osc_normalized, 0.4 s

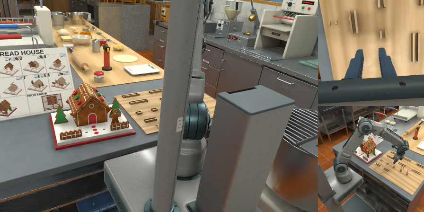R 475 -274 136, 0 28 -96, 100 0 0, 26. Base. Camera -429 406 603, 75 -47 -46, -50 -87 8

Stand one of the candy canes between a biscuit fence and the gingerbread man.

[0.181, -0.402, -0.093, 0.034, -0.002, 0.004, 0.53, 0.000, 0.000, 0.000]
